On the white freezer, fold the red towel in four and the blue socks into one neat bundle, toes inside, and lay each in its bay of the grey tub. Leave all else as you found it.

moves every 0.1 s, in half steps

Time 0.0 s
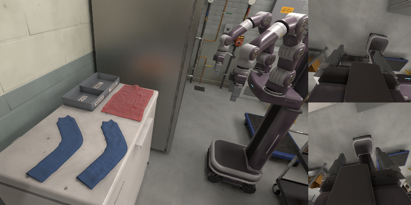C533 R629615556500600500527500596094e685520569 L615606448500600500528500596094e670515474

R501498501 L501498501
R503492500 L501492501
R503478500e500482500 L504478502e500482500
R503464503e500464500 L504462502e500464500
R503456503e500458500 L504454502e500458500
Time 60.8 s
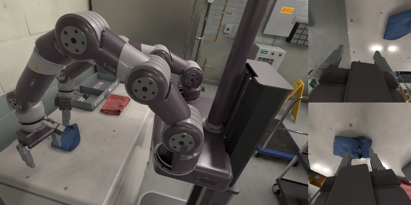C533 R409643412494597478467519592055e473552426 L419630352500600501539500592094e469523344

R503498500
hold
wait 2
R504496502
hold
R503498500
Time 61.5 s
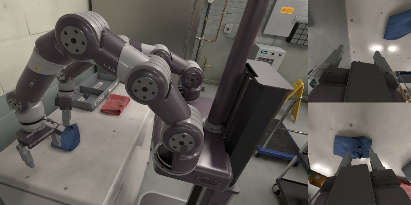C533 R410643412494597478467519592055e473551426 L419630352500600500539500592094e468523344

hold
hold
R503510500500500500504
R503522503500500500508
R503528503
R503532503501500501503
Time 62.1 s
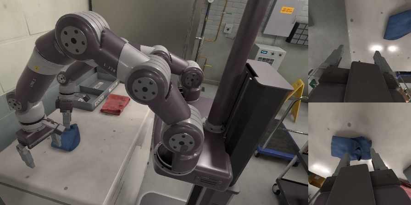C533 R410646413494597478467519592063e472555426 L419630352500600500539500592094e468523344

R501532501
R501532501501498501503
R503528503
R504524502500500500500
R504514496
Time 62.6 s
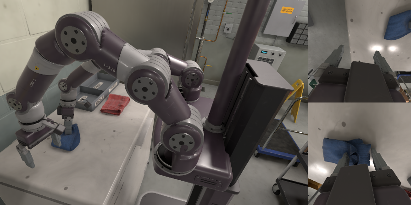C533 R409655413494598479466518592070e471561426 L419630352500600500539500592094e468523344

R506508492500500500489
R509508486
R509508484499500499487
R509508484
R509508486500500500488
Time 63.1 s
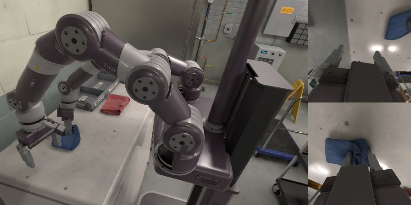C533 R410656410494598479466518592047e471561424 L419630352500600500539500592094e468523344

R509508486
R508512488500500500490
R509512486500500500490
R511514488501500499490
R511516488501500499490
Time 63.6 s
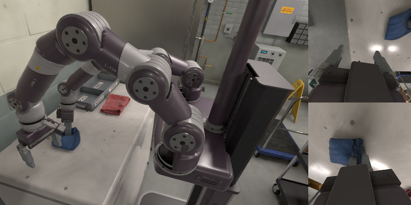C533 R411656407494597479466518592016e471560422 L420630352500600500539500592094e468523344

R509518489500500500492
R510516491500500500492
R509518495501500499494
R507518496501500499495
R507518496501500499495
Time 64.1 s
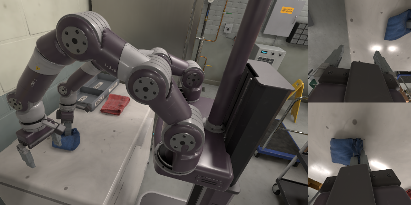C533 R412655405494597479466518592010e472559421 L419630352500600500539500592094e468524344

R507518496501500499495
R507518496500500500495
hold
hold
hold
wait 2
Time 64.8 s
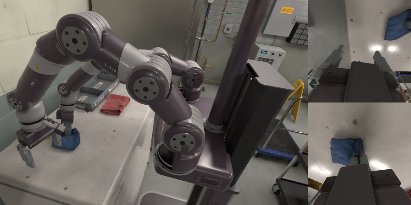C533 R412656405493597479466518592010e472559421 L419630352500600500539500592094e468524344

R510504493503500500500
R511486488507500502500
R511458482511500503500
R513430478514502504500
R518412481514512504500
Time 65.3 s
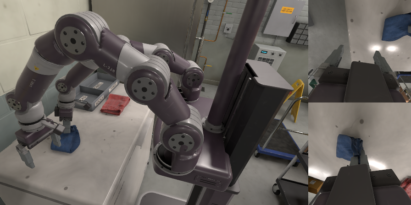C533 R414645401491599487468509594010e475549417 L419630352500600500539500592094e469523344

R523406490511524503500
R525408501506540500500
R526414509504554499500
R528422513501556499500
R528432513501550499500
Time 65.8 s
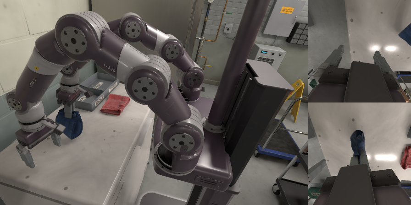C533 R421622402486599496509505599010e485529415 L419630352500600500539500592094e468523344

R521450511501538499500
R512466508501526499500
R508482503499514499500
hold
R501498501500502500500
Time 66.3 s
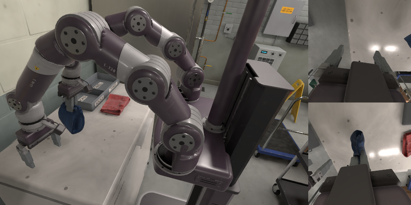C533 R423616403486599498525505597010e489523415 L419630352500600500539500592094e468523344

hold
hold
hold
R504498502500502500500
hold
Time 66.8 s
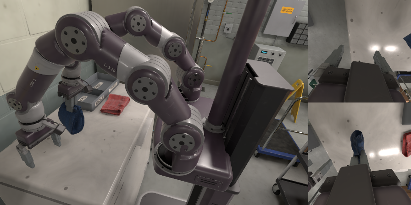C533 R423616403486599498525505597010e489524415 L419630352500600500539500592094e468523344

hold
R501498501
hold
B500499500
B500491500
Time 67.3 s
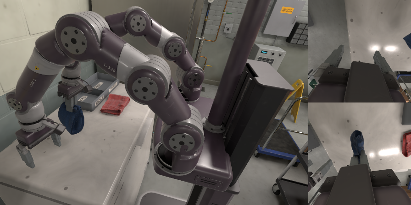C533 R423616403486599498525505597010e489524415 L419630352500600501539499592094e468523344

B500477500
B501462500
B501451500
B501445500
B501444500
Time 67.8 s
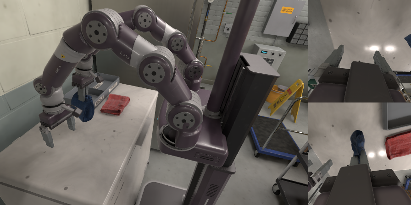C533 R427616425486599498525505597010e494523437 L424630374500600500539500592094e473523366

B501447500
B501454500
B501464500
B501478500
hold
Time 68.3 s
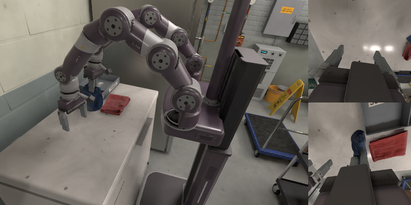C533 R432616448486599498525506597010e498524458 L429629397500600500539500592094e477523387

hold
R500498492503502500500
hold
hold
hold
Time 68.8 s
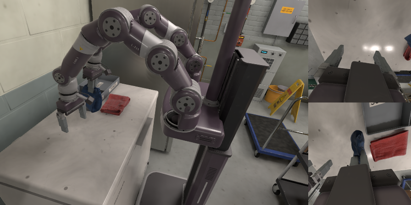C533 R432616446486599499526505597010e498524458 L428630395500600500539500592094e477523387

hold
hold
hold
hold
hold
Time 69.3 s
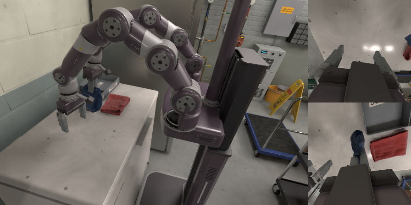C533 R432616446486599499526505597010e498524458 L428630395500600500539500592094e477523387

hold
hold
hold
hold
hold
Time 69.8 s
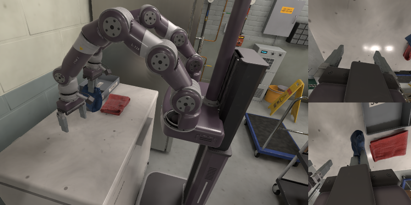C533 R432616446486599499526505597010e498524458 L428630395500600500539500592094e477523387

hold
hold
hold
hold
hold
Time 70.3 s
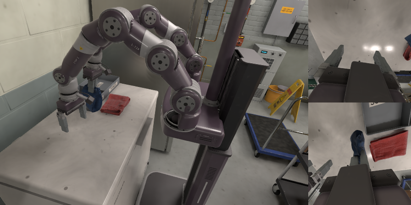C533 R432616446486599499526505597010e498524458 L428630395500600500539500592094e477523387

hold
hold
R498496507499512501500
R492494515497524503500
R487490525494536503500
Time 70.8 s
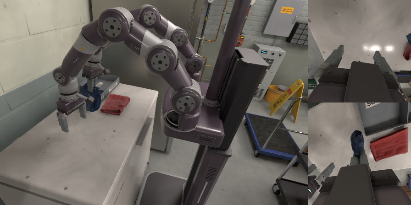C533 R430615449485599499537507593010e498524459 L428630395500600500539500592094e477523387

R483488532493550504500
R478488536493558507500
R475486538491562508500
R474486540490564507500
R474488542490564507500
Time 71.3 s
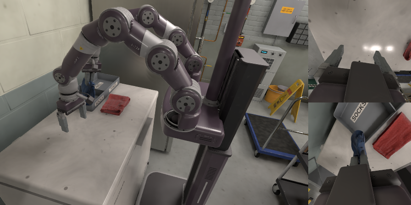C533 R423612459479598500580517557009e497524464 L428630395500600500539500592094e477523387

R465490548492564510500
R456494556494564511500
R448498562495564512500
R442502571496564514500
R440512570498560515500
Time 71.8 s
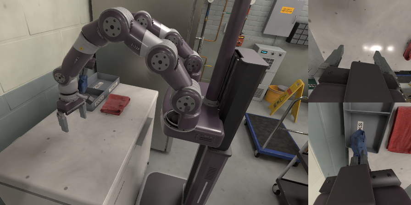C533 R409612476472596509596528501009e491531469 L428630395500600500539500592094e477523387

R444526564499554514500
R462550542500536508500
R482570519500518503500
R495578507500508500500
R507578499499502496500
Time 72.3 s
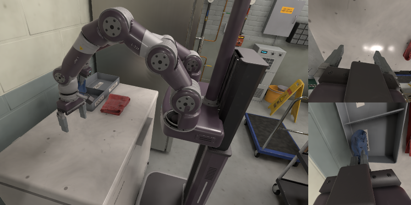C533 R402629484472595515593531478009e483548472 L428630395500600500539500592094e477523387

R524568494498500491500
R540558491496500490500
R543552491496500487500
R540548491496500487500
R534546493496502487500
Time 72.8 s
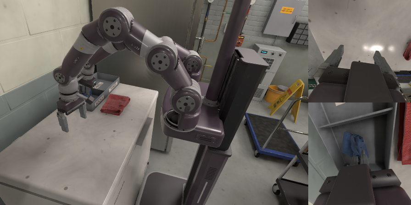C533 R411645481482598513595520478009e481554472 L428630395500600500539500592094e477523387

R529544496496502490500
R521538497498500491500
R517530498499500493500
R511518498
hold
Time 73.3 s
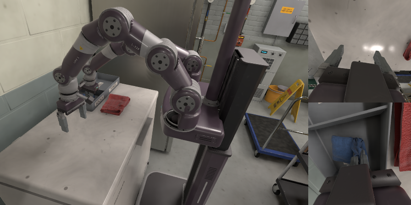C533 R414653481488599511596515478009e480560472 L428630395500600500539500592094e477523387

R506500500499500499500
hold
hold
hold
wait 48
R510500499500500500510
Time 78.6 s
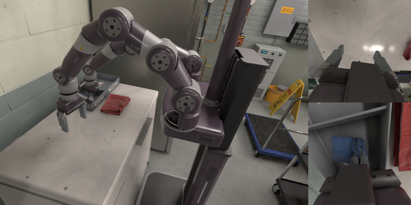C533 R415653481488599511597514478016e480560472 L428630395500600500539500592094e477523387

R514500498500500500520
R511496498
R514494498499502499500
R519490497499502493500
R523484496498500489500
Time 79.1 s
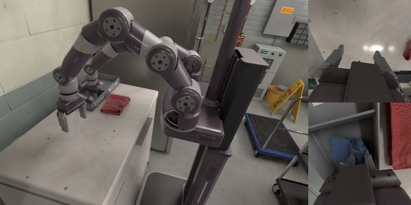C533 R419652480491599510597511478029e481556472 L428630395500600500539500592094e477523387

R523472496496500490500
R521460497498500491500
R517450498499498496500
R513444496497494500500
R517440498497482503500
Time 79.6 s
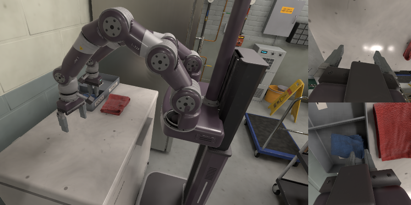C533 R423640479494600508598507482029e484547472 L428630395500600500539500592094e477523387

R521440497496474504500
R521452497496476501500
R517466498497480500500
R510484499
hold
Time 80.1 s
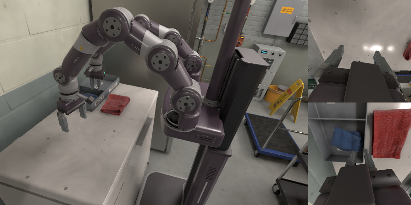C533 R427631478492600504600508498029e490535473 L428630395500600500539500592094e477523387

R503498500500500500500
R503498500
hold
hold
R507498496499510501500
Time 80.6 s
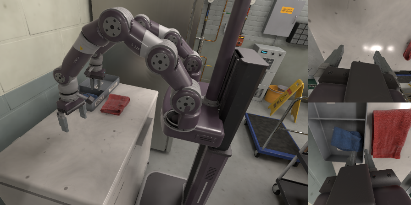C533 R427631478492600504600509497029e490535473 L428630395500600500539500592094e477523387

R513498491499520501505
R519498485500534503500
R525500480501548504504
R530500476501556504500
R531500475500560503505
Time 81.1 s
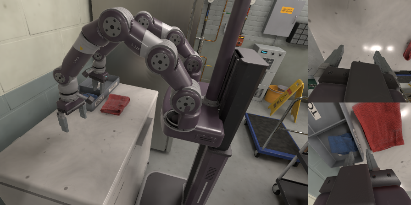C533 R433631473491599508589512457043e492531469 L428630395500600500539500592094e477523387

R531502475498564504500
R534502475500556503504
R535506476501518499500
R532510479502478493500
R528514483502454487500
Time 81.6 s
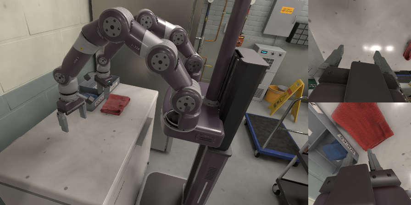C533 R441633466494599510581511443047e495529464 L428630395500600500539500592094e477523387

R520512490502442487500
R515510492501438489500
R515510492501438489503
R516508494503440489500
R516508494503440489503
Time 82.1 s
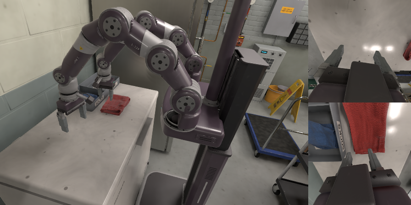C533 R445637463499599511600501498052e494530463 L428630395500600500539500592094e477523387

R515508492501438489500
R513508494501438489500
R513508494503438489500
R515510492503438489500
R516510494501440489500
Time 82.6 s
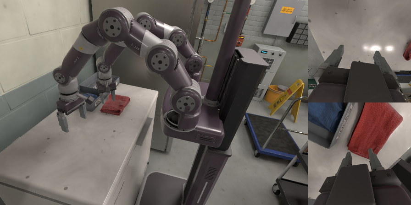C533 R449640461503599514583490555052e494532460 L428630395500600500539500592094e477523387

R516510494501438489503
R516508494503438489500
R517508492503440489500
R517510492502444490500
R515510492502450490500
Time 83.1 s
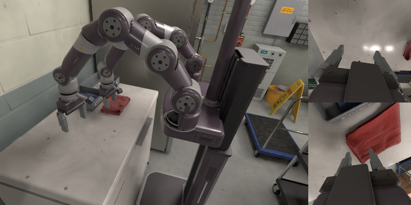C533 R452642459504598518542482589055e494533457 L428630395500600500539500592094e477523387

R512506495502462493500
R509504498500474494503
R504502499500486497500
R503500500
hold
hold
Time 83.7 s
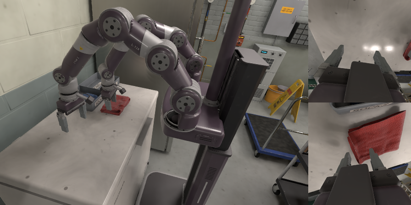C533 R454644458504598520521479596058e494534456 L428630395500600500539500592094e477523387

hold
hold
R503508500
R503520500
R503528500499502501500
R501530499
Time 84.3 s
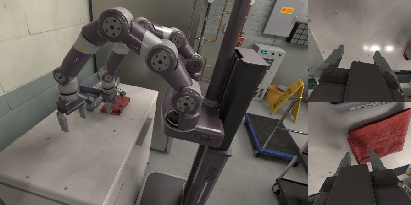C533 R454649458504598519522480595058e492536455 L428630395500600500539500592094e477523387

R501530499
R503530500500500500497
R501526499500500500497
R503522500
R503514506499500501500
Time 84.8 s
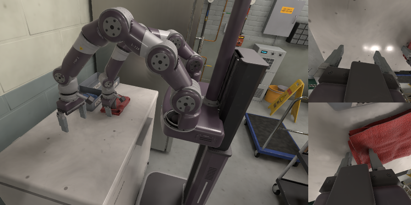C533 R454656458505598519522480595055e490543454 L428630395500600500539500592094e477523387

R504506510499500501490
R505506514
R506506516500500500490
R506506516
R508508515500500500490
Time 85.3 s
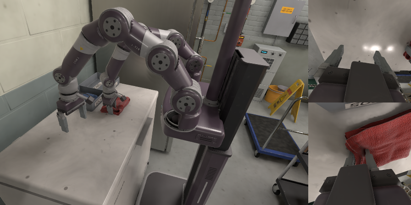C533 R454656461504598520522480595026e489542456 L428630395500600500539500592094e477523387

R508508517499500499490
R508510517499500499490
R508512517500500500490
R508514515499500499492
R508514512499500499492
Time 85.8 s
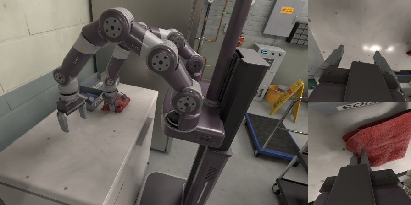C533 R454656464504598519522480595012e489542458 L428630395500600501539500592094e477524387

R507514510500500500494
R507514507500500500494
R507516507499500499495
R507516507499500499495
R505516506499500499495
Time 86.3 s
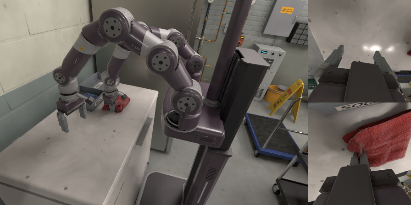C533 R455656464504598519522480596009e489542459 L428630395500600501539500592094e477524387

hold
hold
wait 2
R507500510
R508482515497500500500
R508458517493500501500
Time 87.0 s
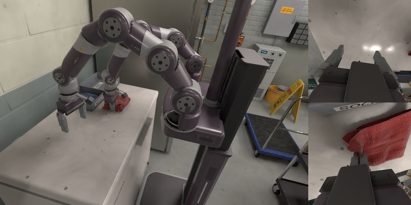C533 R455654465504598518522482596008e490540460 L428630395500600500539499592094e477524387

R506438516494500503500
R506440513496502501500
R505456509496502501500
R501478504
R501492501
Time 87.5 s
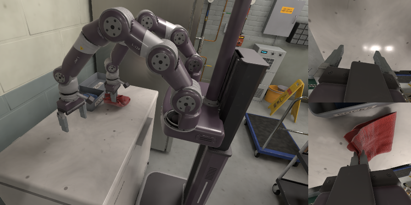C533 R456642468502599513523487596008e496529464 L428630395500600500539500592094e477523387

hold
hold
R503500500
R501496501
R502484509
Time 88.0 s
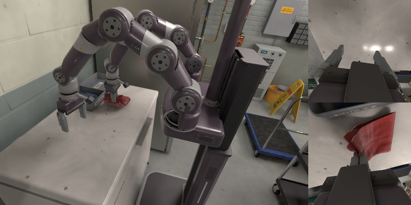C533 R456641468503599513523487596008e496529464 L428630395500600500539500592094e477523387

R506466519
R510442532500500503500
R512422540498500504500
R512412546498500504500
R512406549500500506500
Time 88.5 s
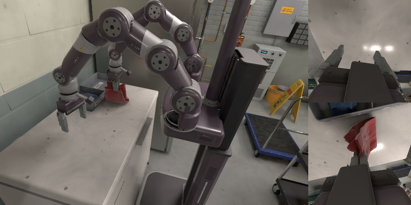C533 R458625477499599512523489597008e506517470 L428630395500600500539500592094e477523387

R511406552
R508408554500498503500
R498420566500498506500
R486436580501500507500
R474462591502500509500
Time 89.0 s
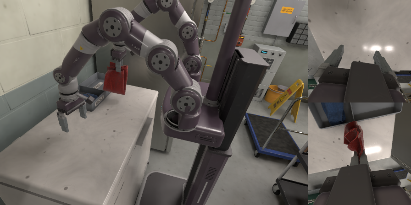C533 R458602494494599511523490597008e518507478 L428630395500600500539500592094e477523387

R464482597502500511500
R458494600504500513500
R455498600504498513500
R455498600504498513500
R458498600505500514500
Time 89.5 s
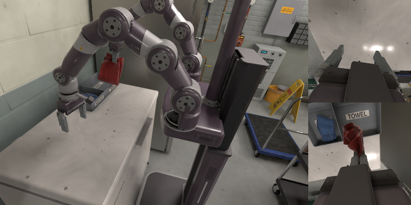C533 R447600522484598513522491597008e513512490 L428630395500600500539500592094e477523387

R456498598506500513500
R457502595505500512500
R460520587502500509500
R466542573503500506500
R476562551503500500500
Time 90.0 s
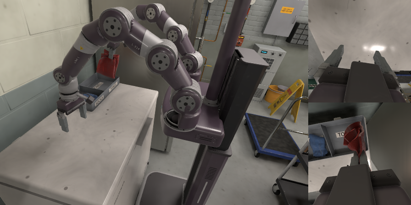C533 R437603544477596515523490597008e505525503 L428630395500600500539500592094e477523387

R486574526502500496500
R486574499505502493500
R481566476506502492500
R476554452506502492500
R472544436507500493500
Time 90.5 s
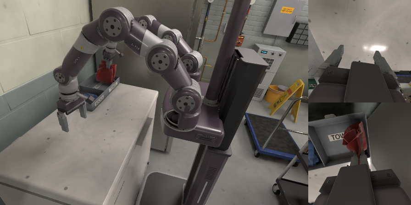C533 R431622546483597518523486596008e495539504 L428630395500600500539500592094e477523387

R471542432506500495500
R474546435503502495500
R478552439
R480554445501500499500
R481552455
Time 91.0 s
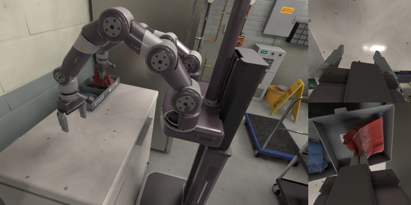C533 R423638528489597521523482596008e487549495 L428630395500600500539500592094e477523387

R485550462500500500500
R489546472499500501500
R491544481497498503500
R494540487497498503500
R495532488497500503500
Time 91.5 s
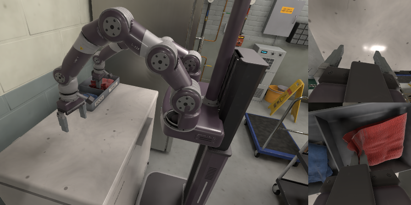C533 R419650521488597519522484596008e483560492 L428630395500600500539500592094e477523387

R497516494
hold
hold
hold
hold
R502502496500500500510
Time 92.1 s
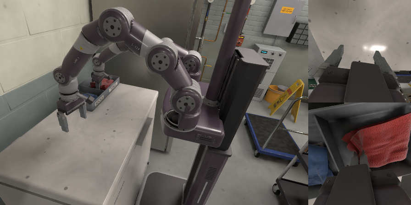C533 R418653520487597518522485596008e483562492 L428630395500600500539500592094e477523387

R502500490500500500522
R501500489
R499494487
R499486484
R500476482
